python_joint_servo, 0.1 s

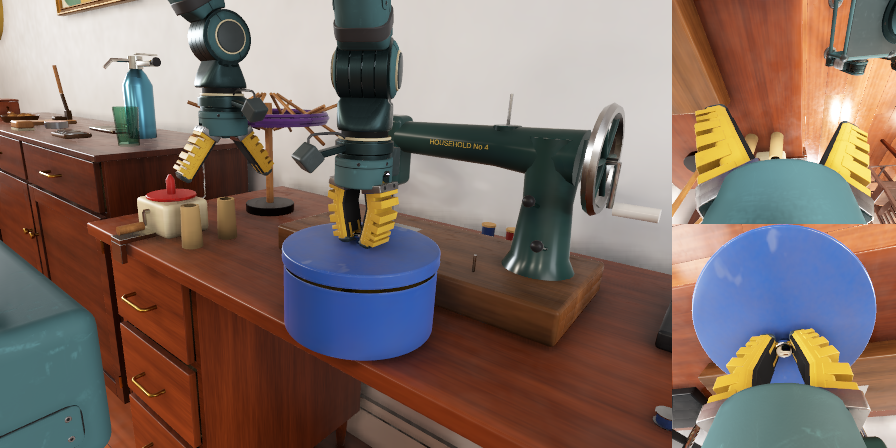R joints -16 44 -11 109 -23 32 28, 524 -112 122, 0 0 -100, 0 100 0, 14. L joints -31 38 -29 116 -4 32 86, 493 128 164, 0 0 -100, -97 24 0, 85. Torso joints 102. Camera 90 -449 299, 72 63 -29, 66 -75 2
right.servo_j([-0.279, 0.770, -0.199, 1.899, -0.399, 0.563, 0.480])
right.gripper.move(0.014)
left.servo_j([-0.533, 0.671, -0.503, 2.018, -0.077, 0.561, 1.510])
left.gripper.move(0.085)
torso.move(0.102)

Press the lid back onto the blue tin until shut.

right.servo_j([-0.277, 0.785, -0.203, 1.900, -0.402, 0.547, 0.483])
right.gripper.move(0.003)
left.servo_j([-0.533, 0.672, -0.502, 2.017, -0.077, 0.561, 1.510])
